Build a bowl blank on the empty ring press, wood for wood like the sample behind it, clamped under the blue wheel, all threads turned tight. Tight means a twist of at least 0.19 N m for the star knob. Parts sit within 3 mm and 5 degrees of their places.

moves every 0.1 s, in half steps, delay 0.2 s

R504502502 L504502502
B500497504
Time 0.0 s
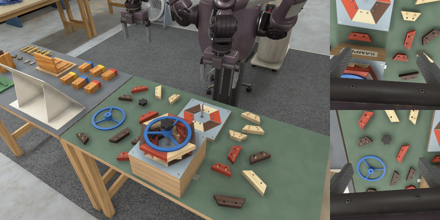C541 R466614504500600500588500452110e485549578 L545629432500600500588500452110e616555463

B501491516
B502482532
R498502501 B504473546
B505466556
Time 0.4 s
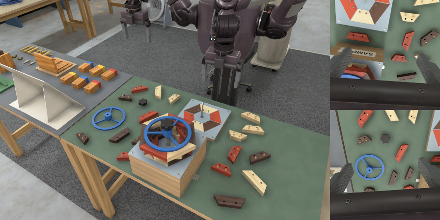C541 R466614501500600500590500455110e483550576 L548629431500600500590500455110e616555464

B506462564
B507460568
B507460568
B506462565
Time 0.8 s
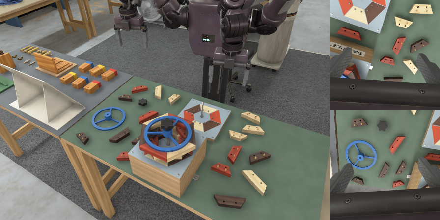C541 R461614485500600500596500472110e467549563 L555629432500600500596500472110e617555475

B505467558
B504473548
B503480535
B502488521
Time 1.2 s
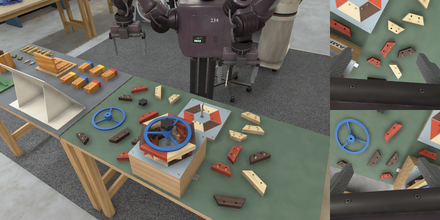C541 R461615468500600500600500491110e451549545 L563629433500600500600500491110e616555488

hold
hold
hold
hold
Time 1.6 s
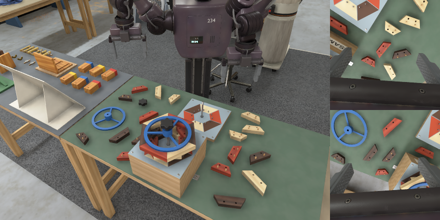C541 R462614462500600500600500497110e446549537 L565629434500600500600500497110e615555493

hold
L498502501
hold
hold
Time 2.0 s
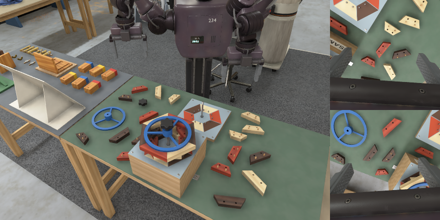C541 R462614463500600500600500496110e447549537 L566629434500600500600500497110e615555493

hold
hold
hold
R498500504499500498500
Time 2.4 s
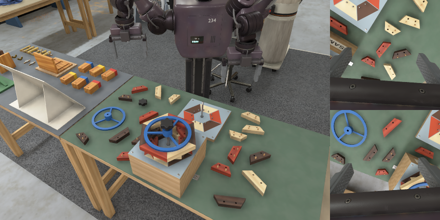C541 R462614463500600500600500496110e446549537 L565629434500600500600500497110e615555493

R496498505498500497500
R493498508496502495500
R490496510496502495500
R486494511494500495500
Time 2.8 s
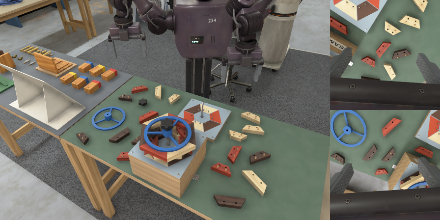C541 R461614463502600499600498496110e446550538 L565629434500600500600500497110e615555493

R484494512491500492500
R484496515492502489500e485512526
R484496515492500489500
R485496516490500487500
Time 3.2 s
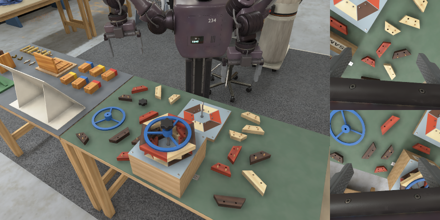C541 R457613465508599494600492496110e441553543 L565629434500600500600500497110e615555493

R485498516489500486500
R485500516488496484500e474530532
R489502516487494482500e474534532
R496504515486494481500e471542527
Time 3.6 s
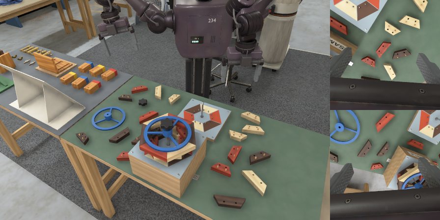C541 R453612468519597486598481497110e435559551 L565629434500600500600500497110e615555493

R501508512487492480500e468550524
R507510510484488479500e469554519
R514510505484486479500
R521508502483484478500
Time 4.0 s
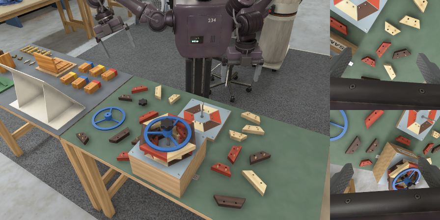C541 R452613471535591478594466506110e427570558 L565629434500600500600500497110e615555493

R530510500482480479500
R536510498481476482500
R544510495481474482500e476564478
R550510493481472482500e477566467
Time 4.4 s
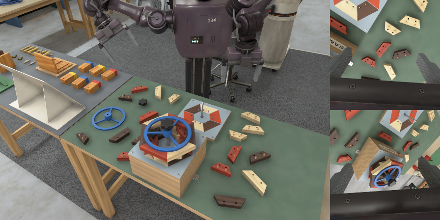C541 R457615470553580472585453525110e420586560 L565629434500600500600500497110e615555493

R553512490479468486500e483558460
R556514488479466488500e485552454
R559518488480466490500e487548447
R562520489481464494500e493540438
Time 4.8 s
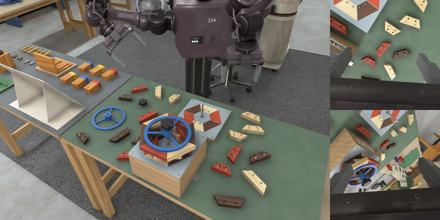C541 R467616467569568475569449551110e415600555 L565629434500600500600500497110e615555493

R563520487479462498500e495532431
R564524489480462500500e501526432
R566524491480462503500e504514429 Le493498498
R565520493479460506500e509502428
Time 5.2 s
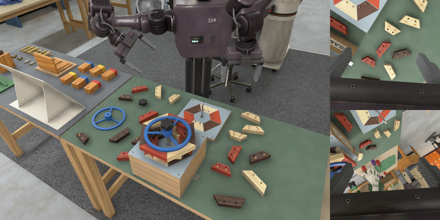C541 R481621464577563486549456575110e414608543 L565629434500600500600500497110e615555493

R565520496479460508500e513490430
R562524499480462510500e516482435
R556524501480462513500e520472437
R547524502480462517500e518462441
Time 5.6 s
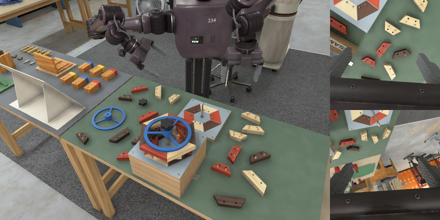C541 R495625462576565500525471593110e415609529 L565629434500600500600500497110e615555493

R540524503482466519500e520456450
R531526504482468519500e523450460
R522528503481468522500e527446462
R511526502482470523500e530440467
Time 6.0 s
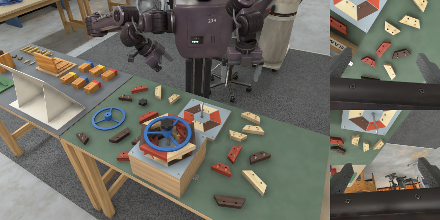C541 R504631462565575510500487599110e419602518 L565629433500600500600500497110e615555493

R502524499484474525500e529440475
R493522498485476524500e530440483
R485520496487478525500e530440487
R478516494487480525500e531440494
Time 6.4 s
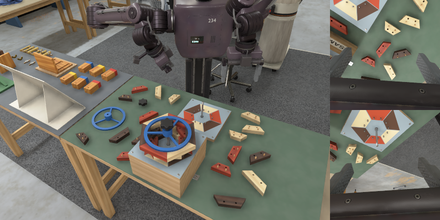C541 R506636461548587512478498598110e425590512 L565629434500600500600500497110e615555493

R472512493488482524500e530442500
R467508493490486523500e531446504
R464504492490488523500e529450508
R462502493491490522500e527454509
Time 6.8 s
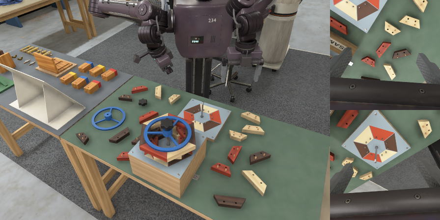C541 R500639459530595510464502593110e430577511 L565629434500600500600500497110e615555493

R462500493493492520500e527456512
R464498495493492518500e525460513
R466494495494494515500e522466513
R468494497494496515500e521470512
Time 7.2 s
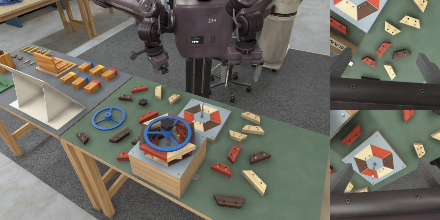C541 R491639457514599505457502590110e436568514 L565629434500600500600500497110e615555493

R472494499495496514500e520474510
R477494500497498510500e518478507
R482496499498498507500e515482506
R487498500498498507500
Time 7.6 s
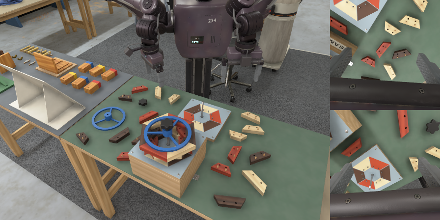C541 R484638456504600501454501589110e439562518 L565629434500600500600500497110e615555493

R494498502
hold
R501500502
R501502502
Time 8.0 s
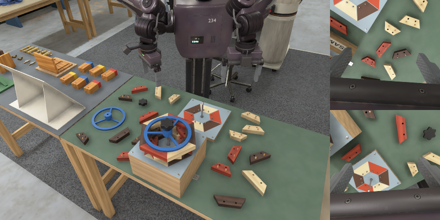C541 R481637456500600500453500588110e441559519 L565629434500600500600500497110e615555493

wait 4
R504502505
hold
hold
R497502502498496501460 L502504503500504500460
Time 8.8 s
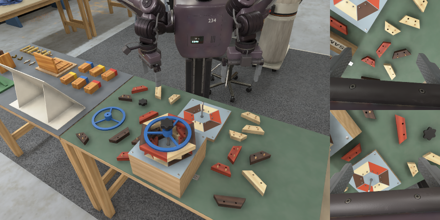C541 R481637456500600500453500588110e440559519 L565629434500600500600500497110e615555493

R484504499498490501460 L502508503503514500460
R458512494496476505460 L504522502507534500460
R430524487494460509500 L506540501510554497500
R403542481490444510460e464532515 L510566500514574495500e458506484
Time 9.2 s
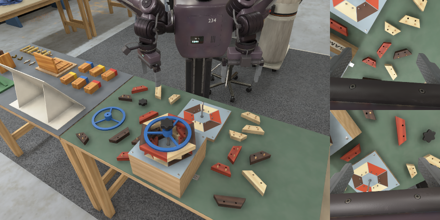C541 R480637456500600500450500586110e440560520 L566630434500600501600500492110e614555492

R385558477488434511464e440562517 L513590500516588491460e448514477
R378576475487428510500e427592520 L513608500515594486467e449534463
R378590475484428509500e426612528 L515618496512596486500e457550453
R382596474483428508500e436624538 L517622492510596483500e459556453
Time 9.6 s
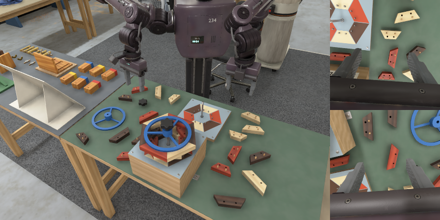C541 R460646451494599492420500560070e431568523 L568644433507599510581500441071e607557488

R387594473481426504500e450626540 L518620494507594482500e463558458
R388592477481428502500e469608539 L517614492502592483500e474558462
R389590479483432500500e485576524 L516604491500590483500e486560465
R388584477482432499500e496542498 L513586490495580484500e498554471
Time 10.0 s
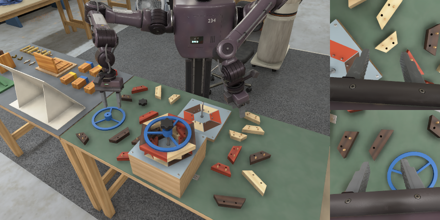C541 R433666444499597478400501507052e416595531 L570670431527596506521500402052e599569478

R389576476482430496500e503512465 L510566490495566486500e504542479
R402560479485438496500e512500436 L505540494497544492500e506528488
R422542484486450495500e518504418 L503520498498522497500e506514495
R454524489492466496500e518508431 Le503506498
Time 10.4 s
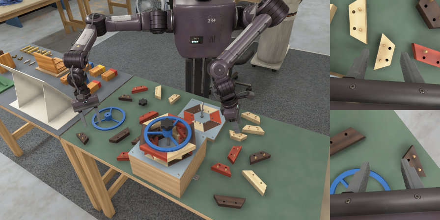C541 R408685439516594470410501456052e415606532 L573689429536592485461500408052e598581472

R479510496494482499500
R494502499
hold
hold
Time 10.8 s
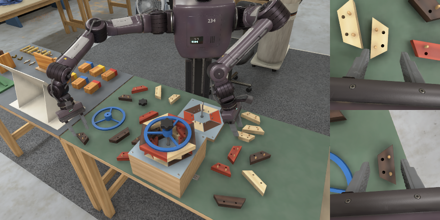C541 R396692436527591470426500433052e418607520 L573692428536591481452500412052e600583471

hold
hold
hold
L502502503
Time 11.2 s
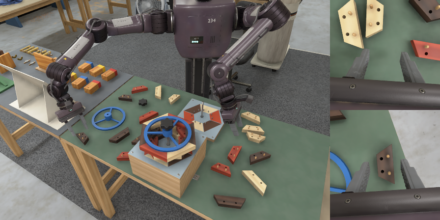C541 R395692436527591470426499433052e418607520 L573692428536591481452500412052e599583471

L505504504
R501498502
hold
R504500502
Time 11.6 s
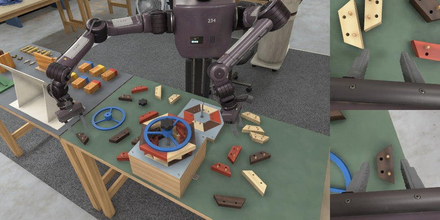C541 R395691436527591470426499433052e418607520 L573692429536591481452500412052e600583471

hold
L505500504500502500486
L513498500500500500500
L532496496
L560496490500498500500
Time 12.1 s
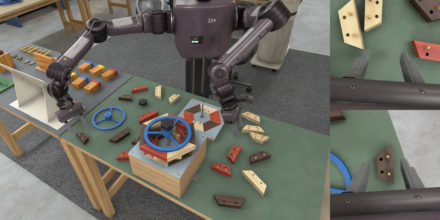C541 R395691436527591470426499433052e418607519 L574692429536591481452500412052e600583471

L580500487500496500500e564504502
L588504486500496500500e568508504
L574506489
L544504492500498500500
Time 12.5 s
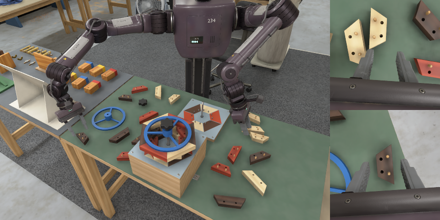C541 R395691436527591470426499433052e418607519 L583691427536591481453500412038e610583471

L520502497
hold
hold
hold
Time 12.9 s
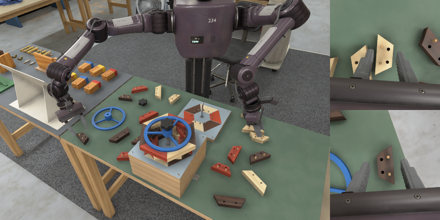C541 R395691436527591470426499433052e418607519 L596692424536592482455500411038e617584472

hold
L503506500497500500500
L503514500e504516495
L501520502e507524492
